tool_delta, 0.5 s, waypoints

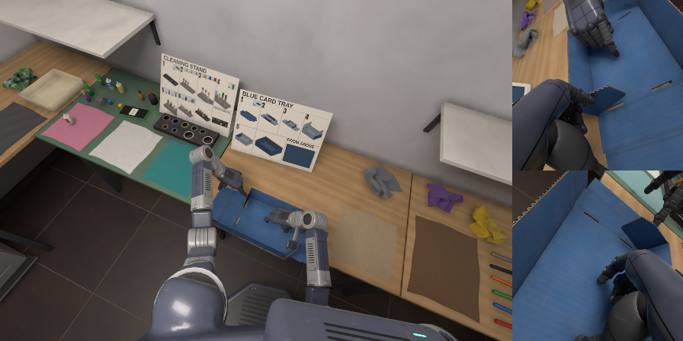R 132 988 305, 0 100 1, -87 0 49, 48, tips 14 3 123, 15 89 124, 6 43 74, -10 40 66, -21 39 60. L -54 931 436, 0 100 0, -97 0 24, 70, tips 15 12 123, 16 -103 125, 6 -43 74, -10 -41 66, -21 -39 60. Base. Camera 1004, 4 86 50, 100 -5 0

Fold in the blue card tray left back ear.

R500499508500500500496t498504499i499502500m500500500r500500500l500500500 L497474500500500500503t500500500i500494498m500500500r500500500l500500500 B500500500
